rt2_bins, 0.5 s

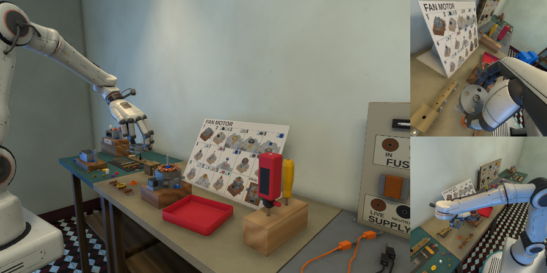R 572 37 169, 15 -3 -99, -12 -99 1, 79, tips 21 15 177, 34 115 178, 9 115 178, -14 60 80, -31 60 73. Base. Camera -80 -742 366, 81 56 -17, 57 -82 -1

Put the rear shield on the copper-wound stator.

0 103 41 153 129 127 119 135 128 128 128 128 128 128 128 128 128 128 128 128 128 128 128 128 128 128
